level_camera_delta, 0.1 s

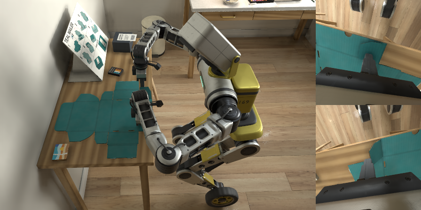R -83 925 1003, 0 100 1, 3 1 -100, 0. L -77 965 777, -1 99 16, 5 16 -99, 0. Base. Camera 985, 0 73 68, 100 0 0

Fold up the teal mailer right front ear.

R501501461493499500501 L500506500500500499501 B500500500
